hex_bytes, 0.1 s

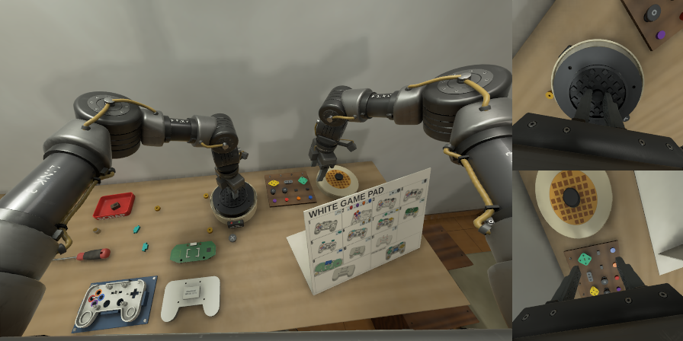R 223 566 483, 0 100 0, 12 0 -99, 64. L -99 607 413, 0 100 0, 66 0 -75, 21. Base. Camera 699, -1 76 65, 100 2 0

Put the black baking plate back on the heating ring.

8008008008008008006A9801802809800800800FEE800800800
